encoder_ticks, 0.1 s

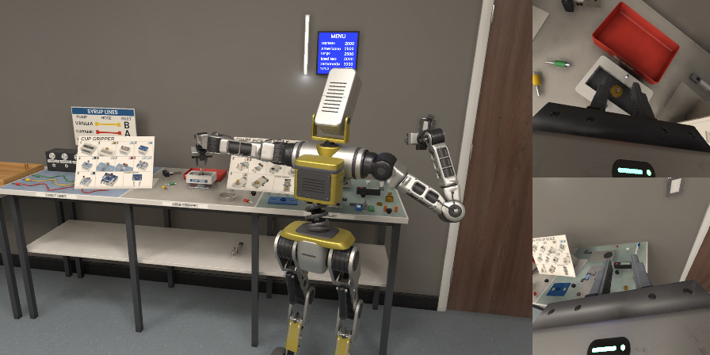R joints 9 56 52 143 -82 80 13, 333 -274 1228, 82 51 -26, 53 -85 -1, 32. L joints 74 105 -84 61 -79 45 -4, 283 815 997, 47 41 -78, 67 -75 1, 34. Torso joints 416. Base. Camera -1548 -524 1591, 85 43 -29, 46 -89 1
2151,2687,2641,3674,1110,2962,2199,32,2894,3245,1091,2742,1148,2560,2005,34,416,0,0,2048

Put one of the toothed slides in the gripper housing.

2135,2686,2505,3628,1161,2936,2056,32,2890,3248,1119,2743,1135,2583,2008,34,416,0,0,2048
